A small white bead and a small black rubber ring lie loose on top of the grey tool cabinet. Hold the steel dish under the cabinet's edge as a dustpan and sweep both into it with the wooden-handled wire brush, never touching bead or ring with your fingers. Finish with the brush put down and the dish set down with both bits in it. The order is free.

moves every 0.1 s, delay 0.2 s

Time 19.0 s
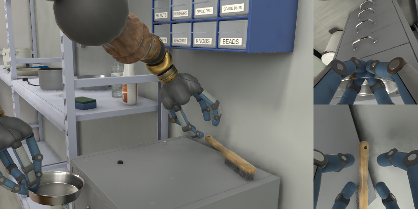C512 R534562484557581516574458448061t500460679i540500679m500540679r460500679e474487371 L421587428541591499432532566004t500512678i510501679m499489679r490500679e297498464

R508513495501499500500t500503500i496500500m500496500r504500500
R511517495t500505499i494500498m500494498r506500498
R512519497t500497502i504500503m500504503r496500503
R512518500t500498501i502500502m500502502r498500502
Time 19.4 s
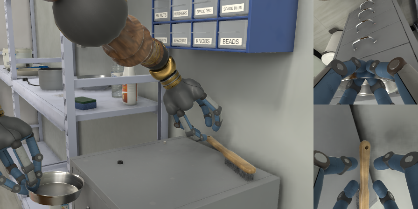C512 R537567483557581516574458448047t500467678i533500677m500533677r467500677e474488371 L421587428541591499432531566004t500512678i510501679m499489679r490500679e297498464

R510514502
R508510501
R504505499
hold
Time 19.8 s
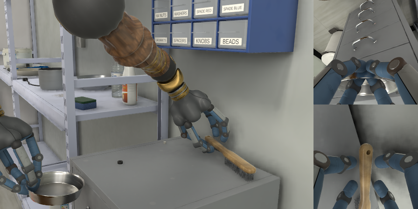C512 R542575483557581516574458448050t500465679i535500679m500535679r465500679e472485377 L421587428541591499432531566004t500512678i510501679m499489679r490500679e297498464

R499499498i501500500 Li468494476m504535473
R499499499500500501500
hold
hold
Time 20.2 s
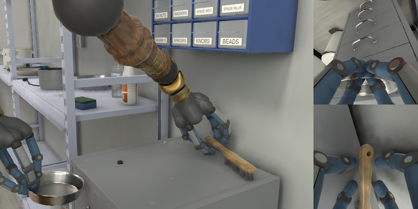C512 R543576483557581517575458448050t500465679i535500679m500535679r465500679e471484378 L421587428541591499432531566004t500512678i510500679m499489679r490500679e297498464

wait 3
R500498498
hold
hold
Rt500502500i499501500m500498500r502500500
Rt500505500i495501500m500494500r506500500
Rt500505500
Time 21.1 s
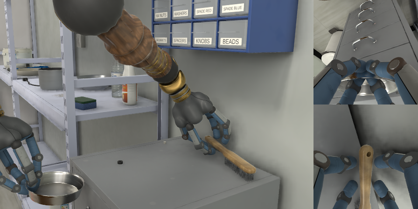C512 R543576483556581517575459448050t500465679i535499679m500535679r465500679e472483378 L421587428541591499432532566004t500512678i510500679m499489679r490499679e297498464

Rt500505500i495500500m500494500r506500500
Rt500505500i495500500m500494500r506500500
Rt500505500i495500500m500494500r506500500
Rt500505500i499500500m500494499r504500499
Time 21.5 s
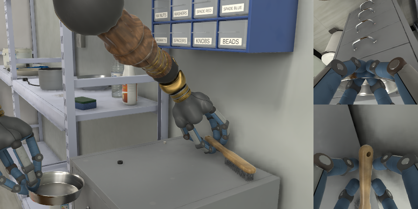C512 R543576483556581517575459448038t500471679i529500679m500529679r471500679e472483378 L421587428541591499432532566004t500512678i510500679m499489679r490499679e297498464

Rt500502499i496499498m500496498r505500498
R499499498
R497499495500498499500r504500498
R493499492500496499500i497500499
R486499487500492500500
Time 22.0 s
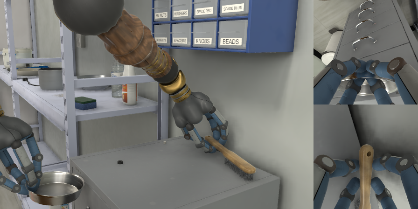C512 R543576483556581517575459448033t500473679i528500679m500526679r473500680e472483378 L421587428541591499432532566004t500512678i510500679m499489679r490499679e297498464

R480499482500488500500e506526457 Li468493477m505536473
R476499478500484500500e503528450
R473499476500482500500e498528449
R472499476500482500500
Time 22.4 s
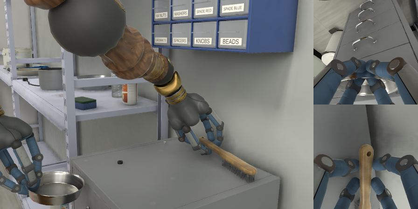C512 R538576480555581521579458455033t500473679i528500679m500526679r473500680e474493364 L421587428541591498432532566004t500512678i510500679m499489679r490499679e297498464

R471500476500482500500
R472500476500481500500
R472500476500481500500e488517459
R472500476500482500500e488514462
